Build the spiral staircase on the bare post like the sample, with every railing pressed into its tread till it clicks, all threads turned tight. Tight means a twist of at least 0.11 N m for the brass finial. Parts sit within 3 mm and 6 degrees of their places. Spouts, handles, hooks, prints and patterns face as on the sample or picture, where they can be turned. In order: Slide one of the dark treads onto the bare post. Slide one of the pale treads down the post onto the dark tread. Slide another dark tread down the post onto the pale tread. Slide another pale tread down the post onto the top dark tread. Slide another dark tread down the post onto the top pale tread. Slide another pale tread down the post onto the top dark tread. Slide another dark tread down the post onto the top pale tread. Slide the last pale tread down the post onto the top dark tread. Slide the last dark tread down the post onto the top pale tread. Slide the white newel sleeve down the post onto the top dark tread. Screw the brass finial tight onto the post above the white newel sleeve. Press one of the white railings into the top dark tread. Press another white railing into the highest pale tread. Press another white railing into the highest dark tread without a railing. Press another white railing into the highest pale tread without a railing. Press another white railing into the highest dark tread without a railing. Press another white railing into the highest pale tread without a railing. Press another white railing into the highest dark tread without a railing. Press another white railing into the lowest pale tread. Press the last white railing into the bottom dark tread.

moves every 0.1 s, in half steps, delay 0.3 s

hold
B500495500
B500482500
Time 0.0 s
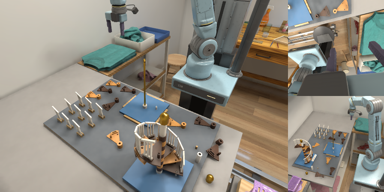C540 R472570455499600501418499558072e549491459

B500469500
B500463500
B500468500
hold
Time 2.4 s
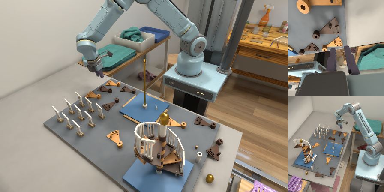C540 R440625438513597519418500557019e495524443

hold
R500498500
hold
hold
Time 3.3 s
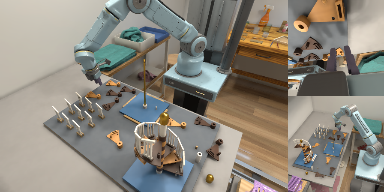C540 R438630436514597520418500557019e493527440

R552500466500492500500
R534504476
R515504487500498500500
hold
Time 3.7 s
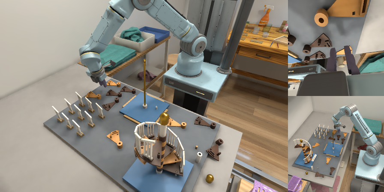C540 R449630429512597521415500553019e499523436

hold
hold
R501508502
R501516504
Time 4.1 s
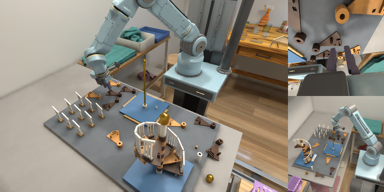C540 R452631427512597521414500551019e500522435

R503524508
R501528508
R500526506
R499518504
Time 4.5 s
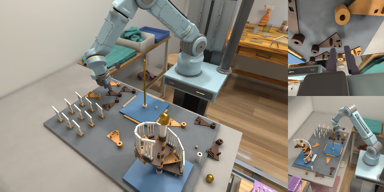C540 R452634428512597521414500551019e498524435

R501508502
R501502502
hold
R500500500500500500481
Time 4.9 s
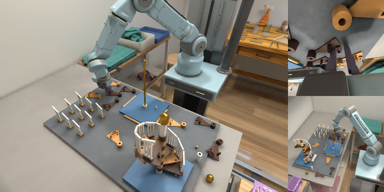C540 R452638429512597521414500551019e497526435

R500500500
hold
hold
hold
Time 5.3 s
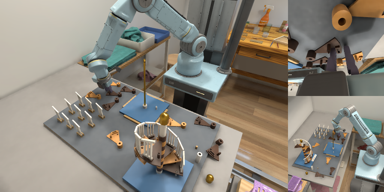C540 R452638429512597521414500551010e497526435

hold
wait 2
R500486500
R500470500500502500500
R506448498500508500500
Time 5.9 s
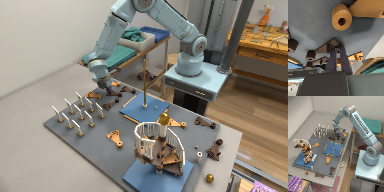C540 R452638429512597521414500551009e497526435

R511434496500516500500
R522428495500532500500
R529430492499548498500
R535438491499558498500
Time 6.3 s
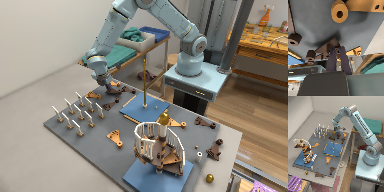C540 R453629429513597520417499555009e502520437

R537446490500564500500
R539452489500564500500
R539454489500566500500
R539456491500566500500
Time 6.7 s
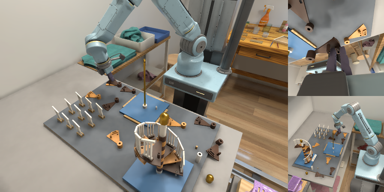C540 R459615427519597514442500582009e510511439

R540458489499566498500
R540456489499566498500
R540454487499566498500
R540452487500564500500
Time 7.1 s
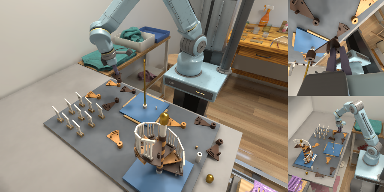C540 R468605425523597503489499599009e520504441

R539452485500564500500
R542450482500564500500
R544448481501562497500
R546444479499560498500
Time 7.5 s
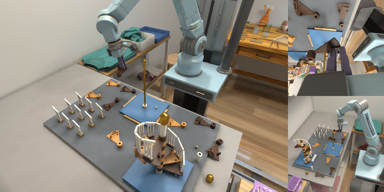C540 R477595422522597491537500593009e532497445

R545444477500560500500
R548444473500558500500
R551446468499556498500
R555446463499554498500
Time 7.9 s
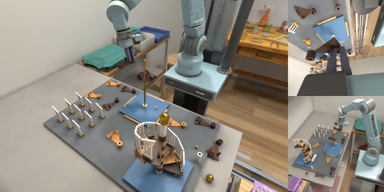C540 R486583418515597482575500566009e546491452

R557450456502552499500
R561458448502550499500
R565466442500548500500
R561480442500540500500
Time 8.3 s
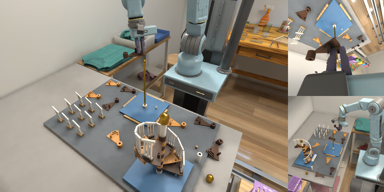C540 R498571410507597477596500530009e558487462

R554492446500530500500
R537504460499520498500
R522510476497512499500
R509508489
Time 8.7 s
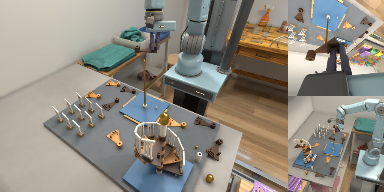C540 R511565398499597477600501498009e563486467

hold
R501500502
hold
R500502500
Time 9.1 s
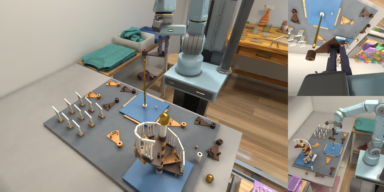C540 R515567393498597476600500490009e563487466

R497512499501500502500
R497522497
R497524497499500503500
R499522498
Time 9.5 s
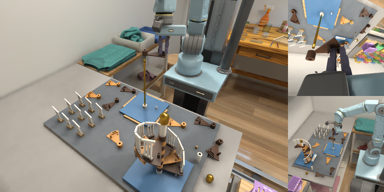C540 R515568393497597476600500490009e563487465

hold
R500504500
hold
hold
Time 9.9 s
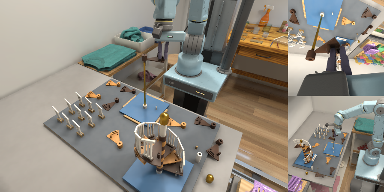C540 R515572393496597475600502490009e562487464

R500512500
R500526500
R500550500
R500572500
R499588498
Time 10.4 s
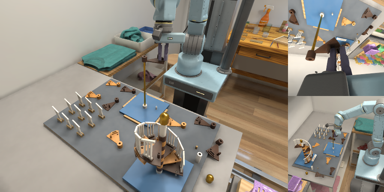C540 R515575393496597475600501490009e562487462

R499592498
R500594500
R500592500
R500594500
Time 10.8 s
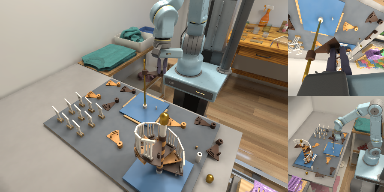C540 R515593392496597475600501490009e557489451

R500594500
R500590500
R500584500
R502564499
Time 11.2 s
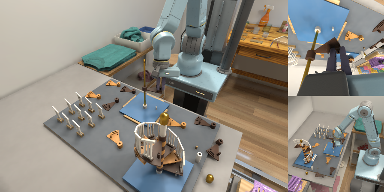C540 R515613392496597475600501491009e547495438

R502544499
R500528500
R500520500
hold
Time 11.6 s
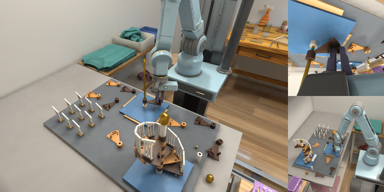C540 R515628393496597475600501490009e530502432

R500502500
hold
hold
R500500500500500500510
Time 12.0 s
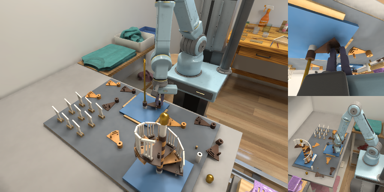C540 R515630392497597475600501490009e526504433

hold
hold
hold
hold
hold
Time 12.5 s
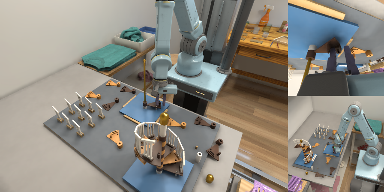C540 R515630392497597475600501490019e526504433

R499488503
R498472507
R497456518500494500500
R494450527502486499500
R485454539504470499500
R480466547504452501500
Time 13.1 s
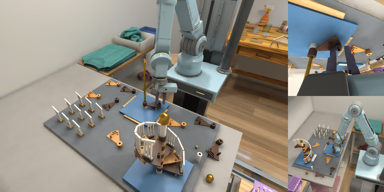C540 R515626394497597475600501491019e533500435

R471480552504442501500
R467492553507434502500
R462500551507432502500e466506526
R459504549505432503500e461508523
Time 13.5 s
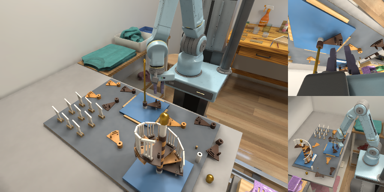C540 R511618403503597478598501519019e537496443

R457506548506432504500e462510519
R454510547506430504500e463512515
R449510544504432505500
R449510544504434505500
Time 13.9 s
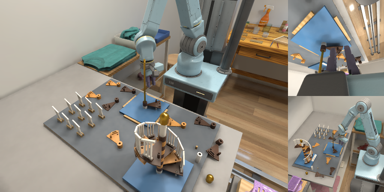C540 R503617414511598485576501565019e529497448

R447512543502434506500
R442512542502434506500
R441512543502436506500
R440512541500436506500
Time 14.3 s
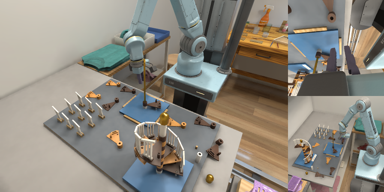C540 R492619423512599495535501594019e521500451

R436512542498436507500
R434512543498436507500
R434514541498438507500
R430516542497440505500
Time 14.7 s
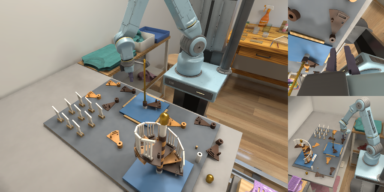C540 R479622433509600500486501599019e513504456

R428516543497440505500
R428516543497442505500
R435518540497448505500
R444518535497456503500
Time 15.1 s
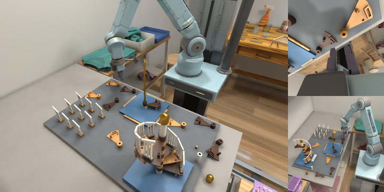C540 R464625442505600502443501582019e504509464

R460516526496470501500
R475514515498482501500e481518525
R489508506
hold
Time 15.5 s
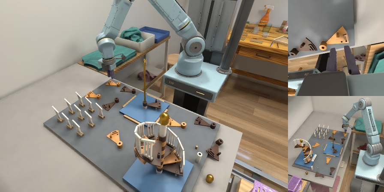C540 R451629450501600501417501556019e497516472

hold
R500508500499500503500
R500518500
R500526500
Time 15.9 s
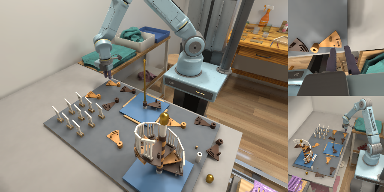C540 R448631451501600500414501552019e496517474

R500530500499500503500
R498526501
R498518501
R498508501
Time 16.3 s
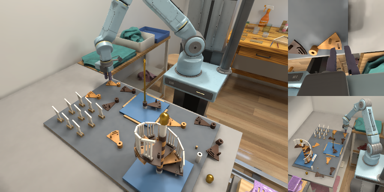C540 R448635451500600500414500552019e493519473

hold
R501500502500500500481
hold
R500500500
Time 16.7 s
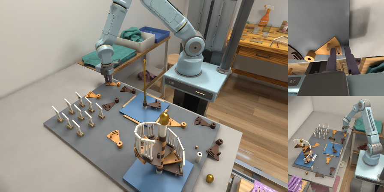C540 R448638452499600499414500552019e492521473

hold
hold
hold
R500488500
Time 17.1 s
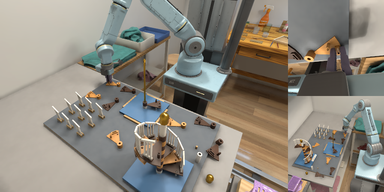C540 R448638452499600499414500552009e492521473

R503474497500504500500
R512456492500512500500
R522446484500522500500
R534436474500536500500
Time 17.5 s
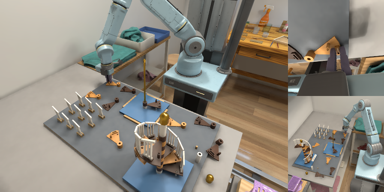C540 R448636452499600499415500552009e494519473

R544434467502546499500
R549434463502550499500
R551434462500552500500
R549438463500552500500
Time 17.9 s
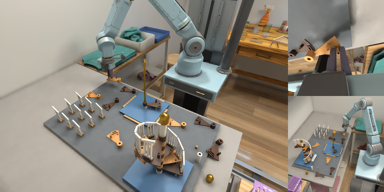C540 R454624448499600499427499569009e504509469

R550438460499554498500
R550440460499554498500
R552440460500552500500
R552442460500552500500
